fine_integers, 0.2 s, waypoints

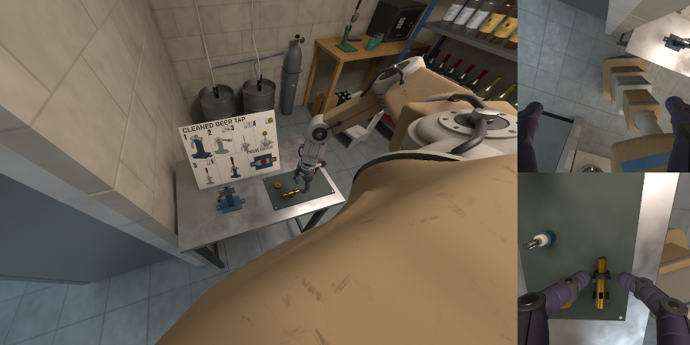R 254 -442 82, 0 0 -100, -92 39 0, 28, tips 0 -23 146, 0 22 147. L 372 221 614, 0 0 -100, 0 -100 0, 126, tips 0 75 146, 0 -74 147. Base. Head -40 54. Camera 70 -49 735, 44 -38 -81, -65 -76 0
25392,-44215,8172,17378,-26170,-66,2813,0,-2272,14609,0,2201,14654,37211,22128,61379,-31412,-1,31,12610,0,7455,14602,0,-7405,14655,0,0,0,-7017,9479

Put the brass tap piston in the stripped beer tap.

25555,-44094,6003,17379,-26171,-66,2851,0,-2278,14613,0,2229,14626,37236,22120,61368,-31423,-2,19,12610,0,7455,14602,0,-7405,14655,12,12,0,-7013,9478
